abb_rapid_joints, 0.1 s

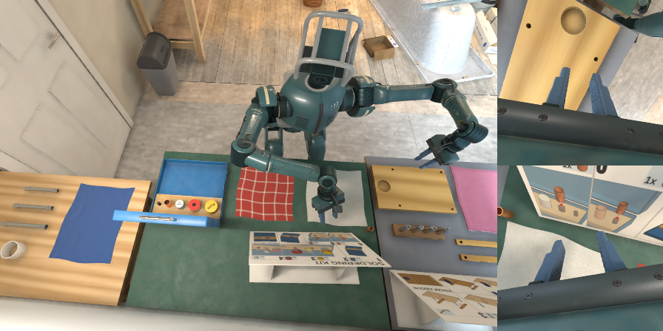R joints 111 25 -100 96 -96 70 56, 547 -44 943, 47 14 -87, 30 -96 1, 46. L joints 137 77 -115 101 -62 101 -61, 385 374 990, 1 -26 -96, -100 -2 -1, 30. Torso joints 258. Base. Camera 756 -372 1899, -45 5 -89, 13 99 -1
T_ROB_R: MoveAbsJ [111.0,25.5,-100.3,96.0,-95.7,69.7,56.1], vmax, fine, tool0;
T_ROB_R: g_MoveTo 46.1;
T_ROB_L: MoveAbsJ [136.5,76.9,-114.7,101.1,-62.2,101.0,-61.4], vmax, fine, tool0;
T_ROB_L: g_MoveTo 29.6;
Set_torso [258.2];
Set_base [0.0,0.0,0.0];

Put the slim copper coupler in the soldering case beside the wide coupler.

T_ROB_R: MoveAbsJ [108.9,17.5,-98.7,87.8,-95.1,68.4,51.9], vmax, fine, tool0;
Set_base [0.0,-0.1,0.0];
